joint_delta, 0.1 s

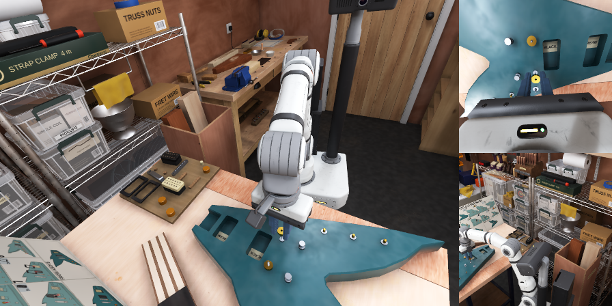R joints 0 15 82 0 83 -164, 574 1 92, 0 0 -100, -27 -96 0, 18. Torso joints 336. Base. Camera 877 42 561, -72 -32 -61, -31 94 -13

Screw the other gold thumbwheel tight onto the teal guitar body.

R500498504502494497482
